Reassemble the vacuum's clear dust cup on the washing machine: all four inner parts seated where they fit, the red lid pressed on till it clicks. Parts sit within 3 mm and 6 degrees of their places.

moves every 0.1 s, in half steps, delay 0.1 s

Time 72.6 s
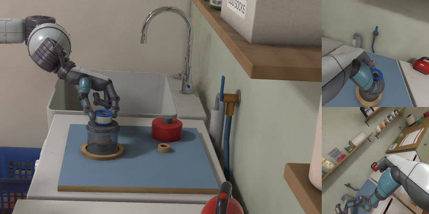C520 R368588559574533558561504420119t521486652i530630654m506630655e264669513 L463648624531571437410500456028t522476653i522410655m509444578e388618756

hold
L500514498
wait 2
L500510498t499491499i501509499
L500508498t500497500i500503500
L500506498t500501500i500499500
L500504498
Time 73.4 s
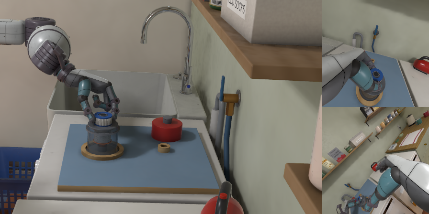C520 R368588559574533558561504420119t521486652i530630654m506630655e264669513 L463649624532571437410500456030t523476653i522409655m509444578e388619756

Lt500501500
Lt500501500i500499500
L500500500t500503500i500497500
L500494500t499505500i499494500m500501504
L500476500m500502509e500482500
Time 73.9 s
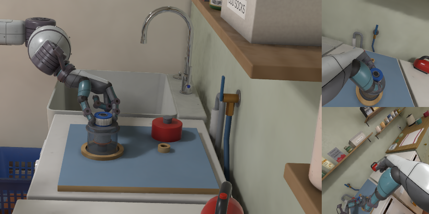C520 R368588559574533558561504420119t521486652i530630654m506630655e264669513 L463649624531571437410500456032t523478653i522407655m509444578e388619755

L504456502500498500500m500502509e500470500
L527446520500496500500t499501500m500501509e500468502
L553452542502492500500m500500506e497474510
L578472562502490502500e495484518
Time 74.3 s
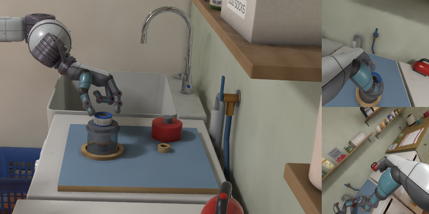C520 R368588558574533558561504420119t521486652i530630654m506630655e264669513 L464642625532571437411500455038t522482653i521402655m509446588e388614756

L587494570502488500500e495494518
L591516575500488500500m500500501e497506514
L591520573500486500500e497510510
L591524573502486500500e500512502
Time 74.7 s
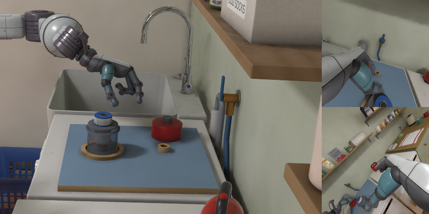C520 R368588559574533558561504420119t521486652i530630654m506630655e264669513 L482640638536572441415500448038t521482653i521402655m509446592e387612759

L589528571502486500500e500514500
L587534570502488500500e502516496
L585538566502488500500e503518490
L568544553500490500500e505520486
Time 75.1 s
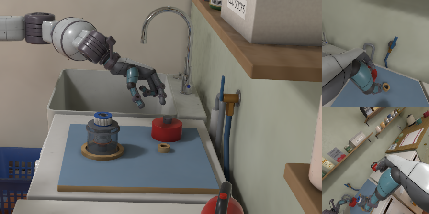C520 R368588559574533558560504420119t521486652i530630654m506630655e264669513 L500645653540573445420499441038t521482653i521402655m509446593e387615759

L547546538500492498500
L525532520
L510512507
L502500500500498500500
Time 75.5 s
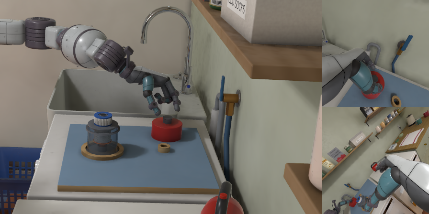C520 R368588559574533558560504420119t521486652i530630654m506630655e264669513 L511654662543573447423500437038t521482653i521402655m509446593e388619757

hold
hold
hold
L500510500t500498500i500502500
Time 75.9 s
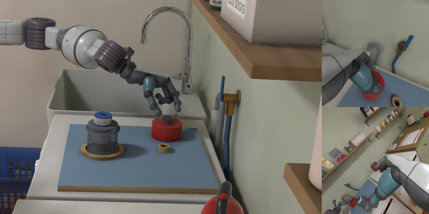C520 R368588559574533558561504420119t521486652i530630654m506630655e264669513 L511654662543573447423500436038t521482653i521402655m509446593e388619757

L500518500t500495500i500505500
L500524500
L500524500t500496500i500505500
L500522500t500496500i501505500
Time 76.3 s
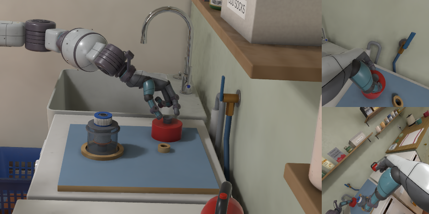C520 R368588559574533558561504420119t521486652i530630654m506630655e264669513 L511657662543573447423500436032t521478653i521406655m509446593e388621757

L500516502t500496500i501505500
L500510502t500496500i501505500
L500506500t500496500i500505500
Lt500496500i500505500
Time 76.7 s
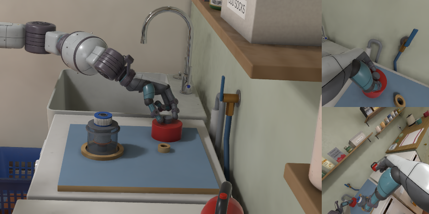C520 R368588559574533558561504421119t521486652i530630654m506630655e264669513 L511660662544573447423500436024t521474653i523412655m509446593e387623757

Lt500495500i500505500
Lt500495500i501505500
Lt500495500i501505500
Lt500495500i501505500
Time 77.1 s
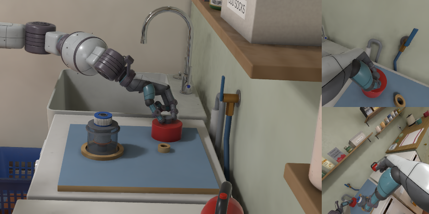C520 R368588559574533558561504421119t521486652i530630654m506630655e264669513 L511660662544573447423500436016t521469653i523418655m509446593e388623757

Lt500495499i500505499
Lt501485496i502515496m500500497
Lt502475492i504524491m500501496
L500498500t503473491i505527490
L498482500t503472491i505528490m500500496e500484502
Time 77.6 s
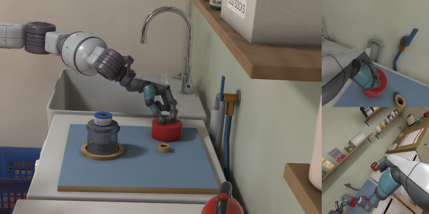C520 R368588559574533558561504420119t521486652i530630654m506630655e264669513 L511660662543573447423500436013t521466653i523420655m509446590e388623757

L496462498m500500496e502474500
L487436491500502500500m500500496e502464502
L473422480500504500500t506472491m500500496e500460506
L456416467500506500500e497458508
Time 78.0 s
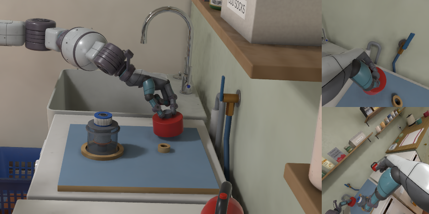C520 R368588559574533558561504421119t521486652i530630654m506630655e264669513 L510654661543573447423500436011t519466653i526421655m509447585e388619757

L445424456502508500500m500500496e495462508
L436434447500510500500e498466504
L430442443500510500500e498470502
L426450443500510500500t508472491m500498498e498474502
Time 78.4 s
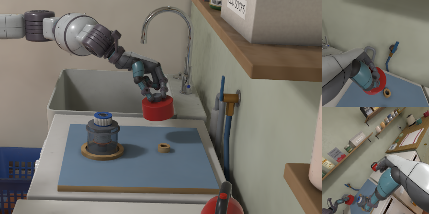C520 R368588559574533558561504421119t521486652i530630654m506630655e264669513 L498637652541573445419500441011t519466653i526421655m509447581e387610759

L424454440500512500500e500476496
L424462438500512502500e501478492
L422462438500512502500e501476490
L420468436500512502500e501480488
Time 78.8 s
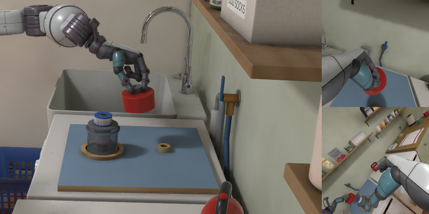C520 R368588559574533558561504421119t521486652i530630654m506630655e264669513 L484629641537573442416500446013t520466653i526421655m509445579e387606758

L420478438500512500500e503484482
L426498441500510500500e503492484
L434522447500510500500
L458546465t508471491i502526491
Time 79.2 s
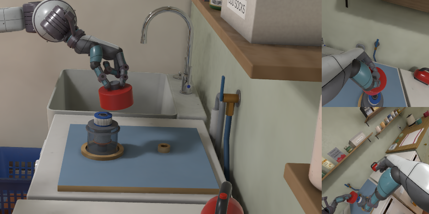C520 R368588559574533558561504421119t521486652i530630654m506630655e264669513 L468624629533573440412501453013t521466653i526421655m509445579e387603755

L485554487
L500542500
L502518502500502502500
hold
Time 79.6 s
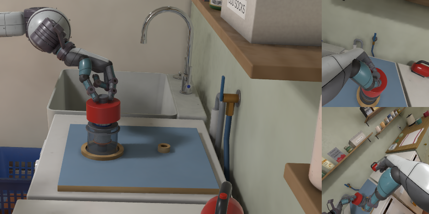C520 R369588559574533558561504421119t521486652i530630654m506630655e264669513 L463633624531573439411500455013t524466653i523421655m509445579e388609754

Lt502477494i503520494m500499499
Lt501485496i502513496
Lt500487497i501511497
L500502500
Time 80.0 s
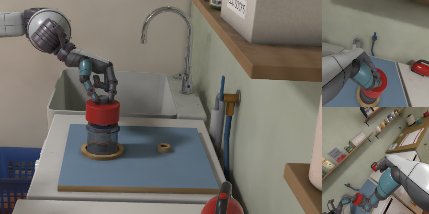C520 R368588559574533558561504420119t521486652i530630654m506630655e264669513 L462634624530573439410500456014t525466654i523420655m509444578e388609754

L500510500i502513497e500498500
L500520500
L502522500
L502520500
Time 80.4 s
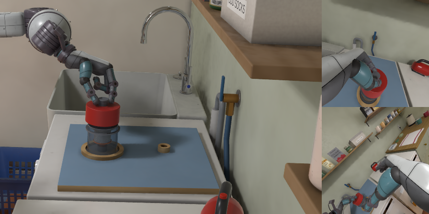C520 R368588559574533558561504421119t521486652i530630654m506630655e264669513 L462636624530573439410500456014t524466653i523420655m509444578e388610754

L500518502t500484496i502516496
L498520500t501481495i503519494m500501501
L500524500t501478494i503521493
L500528500t502476493i504524492e500510500
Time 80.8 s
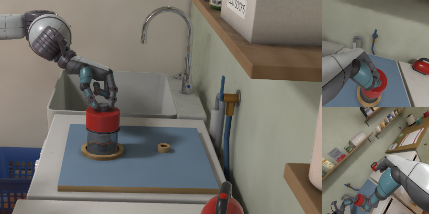C520 R368588559574533558561504421119t521486652i530630654m506630655e264669513 L463640624530573439410500456014t523466653i523420655m509444578e388612755

L500534500t502473491i504525491e500510500
L500544500t501472490i504527490
L502548498i504527490
L502550498t499472491
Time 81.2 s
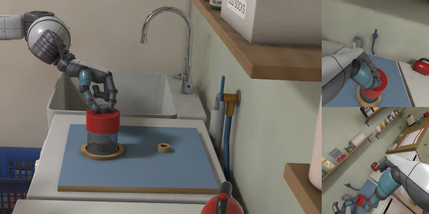C520 R368588559574533558561504420119t521486652i530630654m506630655e264669513 L462641624532572438410501456012t525465653i524420655m509445579e388613755

hold
L502546496
L502534496503498508500
L502520496
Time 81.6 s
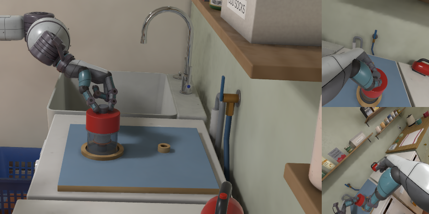C520 R367588559574533558561504420119t521486652i530630654m506630655e264669513 L462641624532571438410502456012t526466653i524421655m509445579e388614756

L502506496
L502496498e500484496
L500492498
L500490500
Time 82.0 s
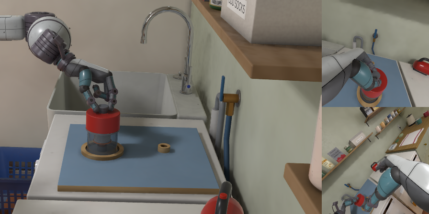C520 R368588559574533558561504421119t521486652i530630654m506630655e264669513 L463641624531573439411500455013t524466653i523421654m509445579e388613755

hold
Lt503472491
hold
hold
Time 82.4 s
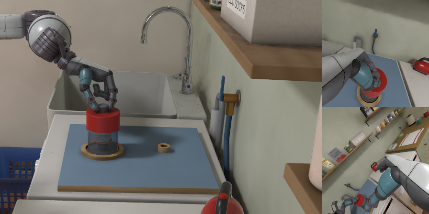C520 R368588559574533558561504421119t521486652i530630654m506630655e264669513 L463640624530573439411499455013t522466653i523421655m509445579e388611754

L502502502t502486496i502514496
L502506502498500500500t499500500i500501500
L502508502t500501500i500499500
L500508502
Lt500501500i500500499
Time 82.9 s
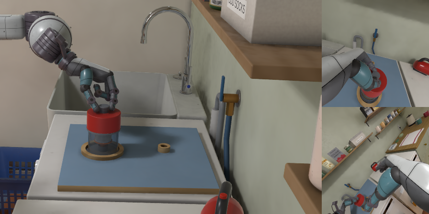C520 R368588559574533558561504421119t521486652i530630654m506630655e264669513 L463641624530573438411499455015t522467653i523419655m509445579e388612755

hold
Lt499505500i499496500m500500501
Lt498510500i498491500m500501506
L500504500t498514500i498485500m500500507
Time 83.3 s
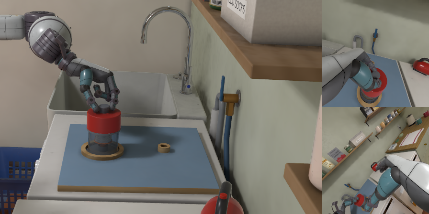C520 R368588559574533558561504420119t521486652i530630654m506630655e264669513 L463641624530572438411499455018t523469653i523417654m509445579e388613755

L500500500t498517500i498481500m500500507
L502484500t498519499i498479499m500500507
L500464500i499480498m500501506
L494440506t500503500i500493500m499500505e498464502
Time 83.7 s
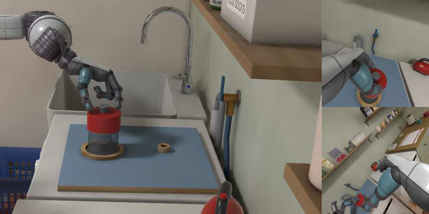C520 R368588559574533558561504420119t521486652i530630654m506630655e264669513 L463639625530573438411499455049t521489653i520395654m509445589e388612755

L483430515t501497501i501503501e493454516
L467434536i501507502m500500501
L452450555i501505501
L445466566
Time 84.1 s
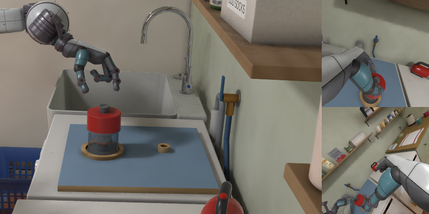C520 R368588558574533558561504421119t521486652i530630654m506630655e264669513 L459626629531573438411499455049t521489653i521394655m508445593e387605758

L443476564i500501500e473482570
L452482553e476482556
L463486539
L480496523
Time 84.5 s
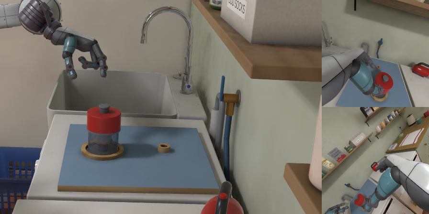C520 R368588559574533558561504421119t521486652i530630654m506630655e264669513 L448621641531572438411499455048t522489653i521395655m509446593e382602771

L493500508
L500502500
hold
hold
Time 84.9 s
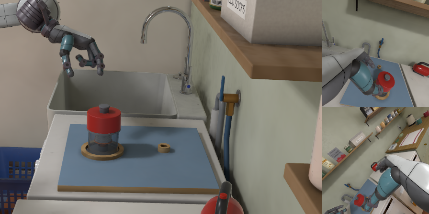C520 R368588559574533558561504421119t521486652i530630654m506630655e264669513 L446620643530573438411499455048t522489653i521395655m509446593e381602774

hold
hold
hold
hold
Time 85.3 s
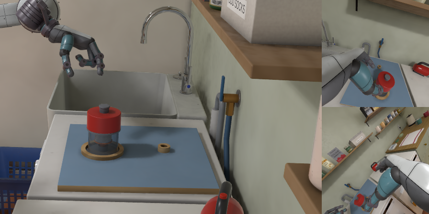C520 R368588559574533558561504421119t521486652i530630654m506630655e264669513 L446620643530573438411499455048t522489653i521395655m509446593e381601774

hold
hold
hold
hold
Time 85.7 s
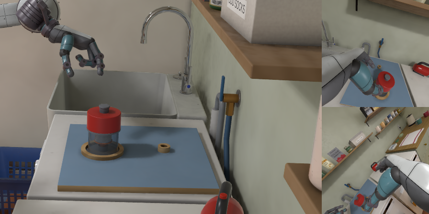C520 R368588559574533558561504420119t521486652i530630654m506630655e264669513 L446620643530573438411499455048t522489653i521395655m509446593e381601774

done
